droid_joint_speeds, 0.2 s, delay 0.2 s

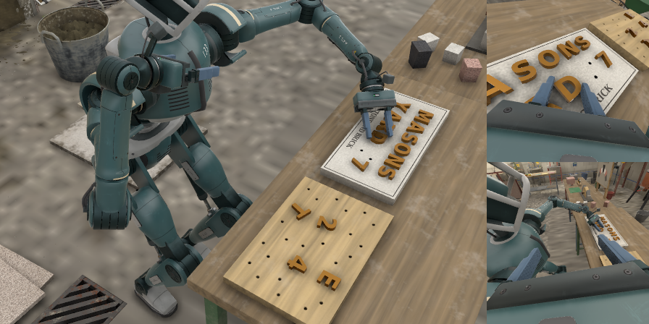R joints 78 44 -4 114 -50 93 -5, 279 -164 375, 2 93 -38, 99 4 13, 110. L joints 90 72 -100 96 -55 32 -45, 560 292 19, 57 -60 -57, -72 -69 0, 51. Torso joints 299. Base. Camera 947 -882 1020, -43 58 -69, 80 60 1

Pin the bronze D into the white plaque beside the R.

[0.00, 0.00, 0.00, 0.00, 0.00, 0.00, 0.00, 0.00, 0.02, 0.00, -0.01, 0.01, -0.04, 0.01, 0.03, 0.40, 0.000, 0.000, 0.000, 0.00]
